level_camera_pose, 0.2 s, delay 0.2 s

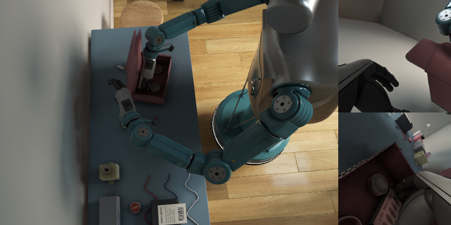R -114 1193 601, -24 97 1, -16 -3 -99, 77, tips 15 2 124, 21 95 126, 4 93 125. L -211 992 452, -56 59 58, 12 75 -65, 52, tips 15 -13 125, 21 -80 126, 4 -80 125. Base. Camera 1221, -1 94 35, 100 1 0
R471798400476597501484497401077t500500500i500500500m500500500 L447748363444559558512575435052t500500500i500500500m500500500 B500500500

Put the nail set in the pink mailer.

R471800400475597501484497401063t501508501i500493501m499500500
